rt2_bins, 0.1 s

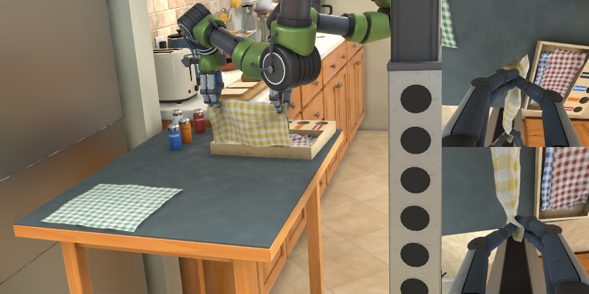R 230 -42 165, 0 0 -100, -5 -100 0, 0, tips 0 -5 142, 12 6 145, -12 8 145. L 417 -52 179, 1 1 -100, -5 -100 -1, 0, tips 0 4 142, 12 -2 144, -12 -6 145. Base. Camera -188 1393 525, 37 -88 -29, -93 -36 -9

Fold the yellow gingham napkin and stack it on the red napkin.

0 128 126 127 128 128 128 255 128 128 128 128 128 128 128 128 128 127 126 126 128 128 128 255 128 128 128 128 128 128 128 128 128 128 128 128
